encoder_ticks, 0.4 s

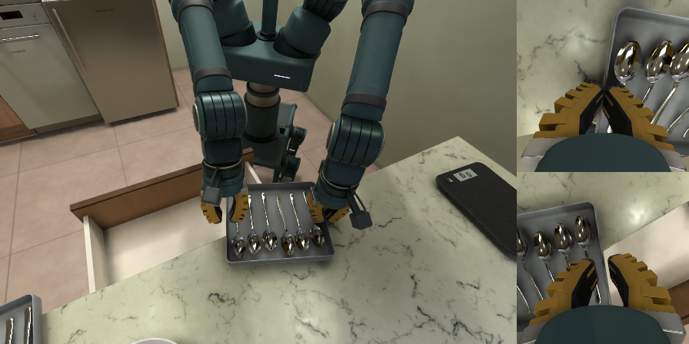R joints -18 77 6 45 -33 49 16, 749 94 904, 32 11 -94, 33 -94 0, 15. L joints 5 55 -8 71 -19 48 21, 678 285 879, 7 2 -100, 33 -95 0, 0. Torso joints 106. Camera 979 197 1336, -63 -12 -77, -25 97 5
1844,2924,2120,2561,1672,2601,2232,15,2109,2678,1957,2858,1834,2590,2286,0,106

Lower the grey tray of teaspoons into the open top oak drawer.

1849,2974,2122,2498,1675,2609,2215,14,2109,2680,1957,2855,1834,2590,2286,0,106
